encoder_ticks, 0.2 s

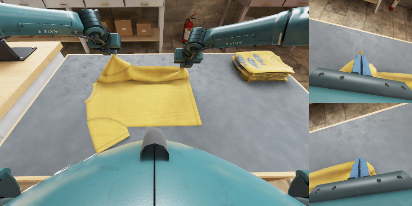R joints 105 25 -123 85 -108 49 72, 633 -139 912, 56 1 -83, 0 -100 -1, 4. L joints 109 34 -119 88 -111 51 67, 648 188 973, 64 0 -76, 0 -100 0, 3. Torso joints 360. Base. Head 0 52. Camera 105 0 1281, 62 0 -79, 0 -100 0
3247,2335,650,3015,818,2605,2868,4,3289,2435,694,3051,783,2623,2806,3,360,0,0,2048,2048,2638

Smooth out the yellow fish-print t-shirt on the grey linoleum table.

3229,2318,662,2957,879,2610,2799,0,3258,2403,703,2972,818,2607,2754,3,360,0,0,2048,2048,2638
